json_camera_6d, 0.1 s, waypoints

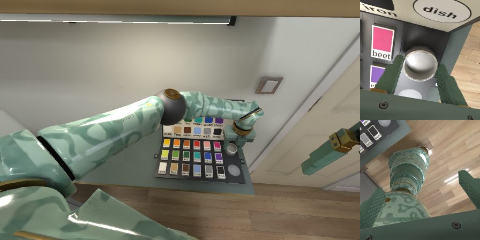R 274 97 211, 0 70 72, 91 29 -28, 110. L 234 121 609, 0 70 72, 100 5 -4, 49. Base. Head 24 46. Camera 565, 0 -69 -72
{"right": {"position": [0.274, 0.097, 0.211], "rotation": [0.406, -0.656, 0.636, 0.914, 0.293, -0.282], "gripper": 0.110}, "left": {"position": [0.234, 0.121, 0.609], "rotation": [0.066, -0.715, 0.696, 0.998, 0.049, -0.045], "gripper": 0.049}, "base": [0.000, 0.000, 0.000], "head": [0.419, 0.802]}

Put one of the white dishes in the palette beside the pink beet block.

{"right": {"position": [0.274, 0.097, 0.211], "rotation": [0.406, -0.656, 0.636, 0.914, 0.293, -0.282], "gripper": 0.110}, "left": {"position": [0.234, 0.127, 0.612], "rotation": [0.062, -0.714, 0.697, 0.998, 0.040, -0.047], "gripper": 0.039}, "base": [0.000, 0.000, -0.001], "head": [0.417, 0.802]}
